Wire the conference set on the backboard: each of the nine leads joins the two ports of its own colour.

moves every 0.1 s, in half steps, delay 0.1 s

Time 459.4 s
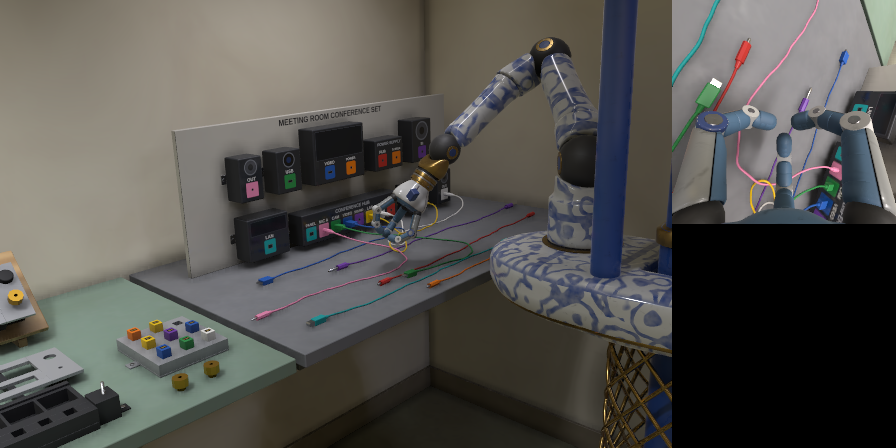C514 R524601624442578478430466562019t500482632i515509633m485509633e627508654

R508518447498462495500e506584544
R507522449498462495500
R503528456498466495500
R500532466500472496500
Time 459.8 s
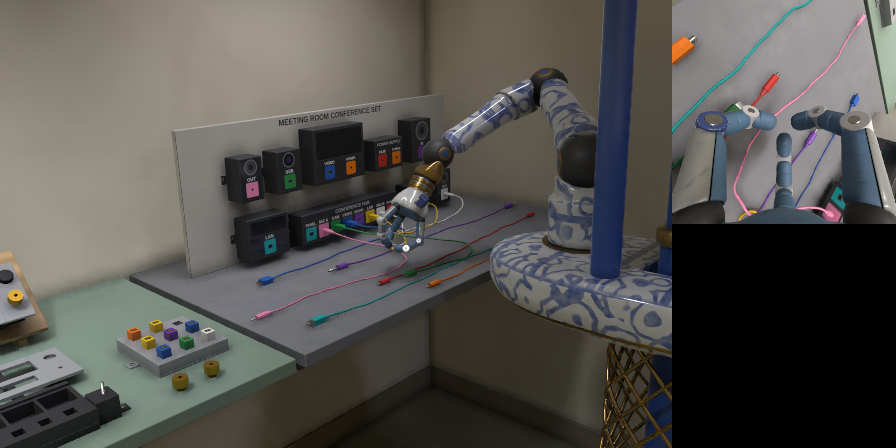C514 R526605613453580463415469542019t500482632i515509633m485509633e626523661

R495532479501480498500
R493530487501484498500
R496518495
hold
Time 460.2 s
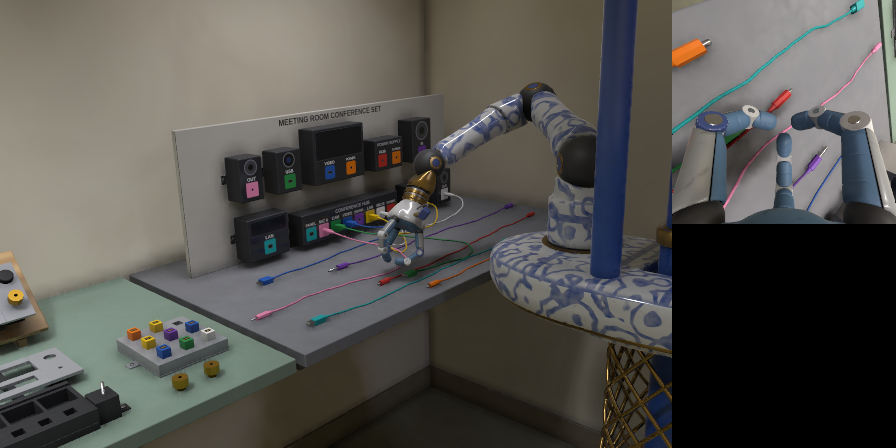C514 R525611610459581458410470531019t500482632i515509633m485509633e621530663

R500500500
hold
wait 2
R501500498
R498504495500498500500
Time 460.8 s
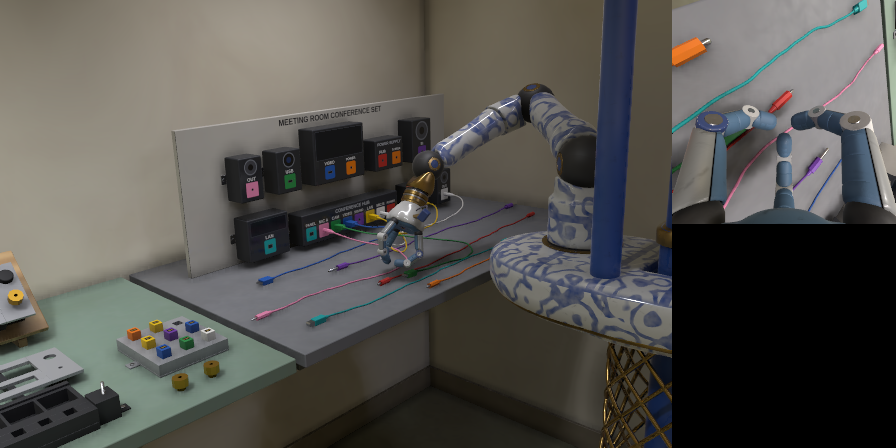C514 R525611610459581458410470532019t500482632i515509633m485509633e621529663

R498506492500496500500
R498508492
R500508491500498500500
R498508490500498500500
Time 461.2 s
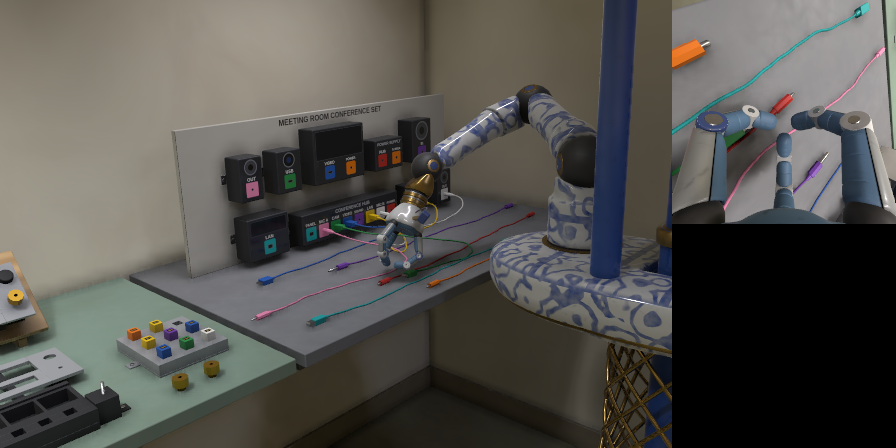C514 R524612608459581458409470530019t500482632i515509633m485509633e619530663

R498506492498496499500
R498506492
R499508493500498500500
R498510495
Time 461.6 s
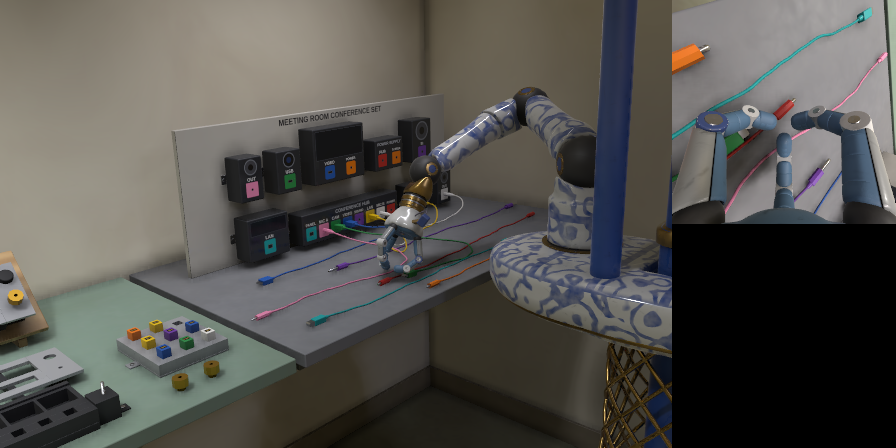C514 R524614607460581456409471528019t500482632i515509633m485509633e617531664

R498510495
R497510496
R497510496e496510503
R498510499
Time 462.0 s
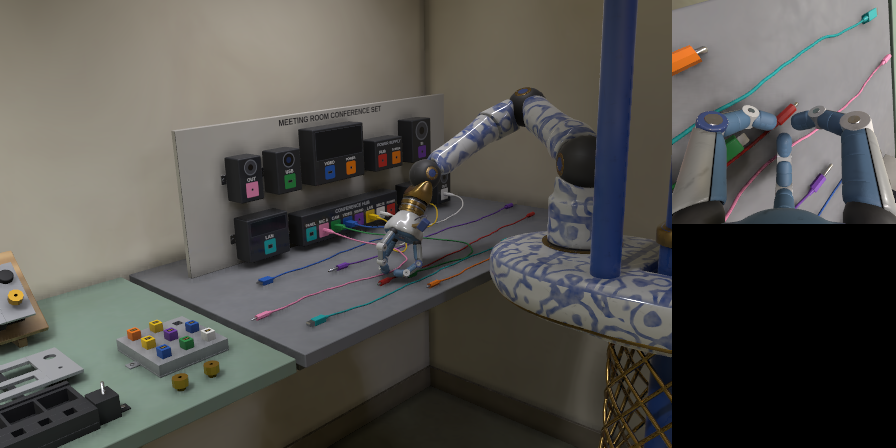C514 R524616606461581456409470528019t500482632i515509633m485509633e616532664

R498510499
R498510499
R499512497
R501512498
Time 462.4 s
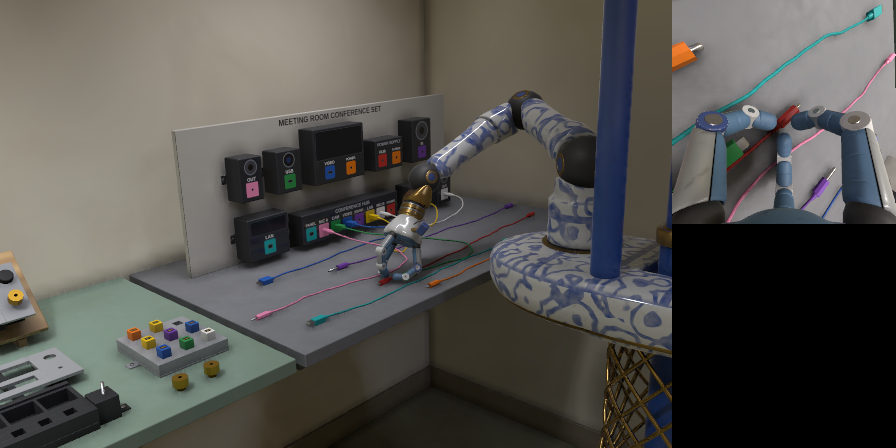C514 R523618605460581456409470528019t500482632i515509633m485509633e615534664

R500508500
R500500500
Rt500499501
Rt500499501
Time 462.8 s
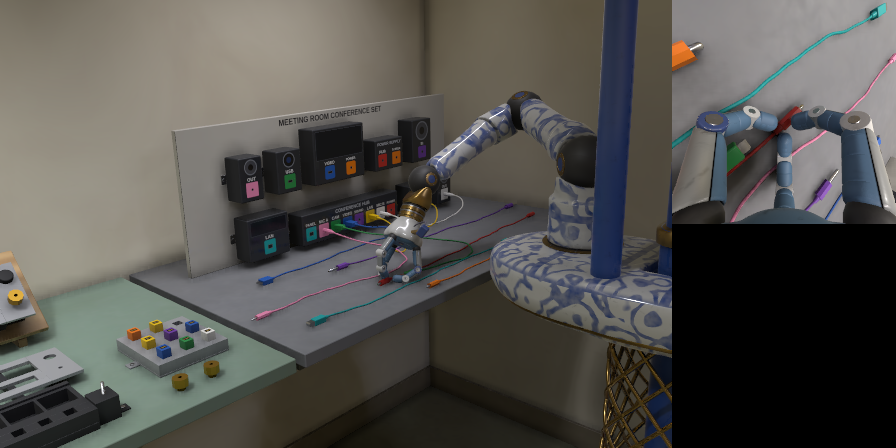C514 R523619605461581456409471528019t500483632i515509633m485509633e614534664

hold
Rt500499501
hold
Rt500504501i496498500m504497500
R500502500500498500500t500505500
R498504499t500505500i496498500m504497500
R497506501t500505500i496497500m505497500
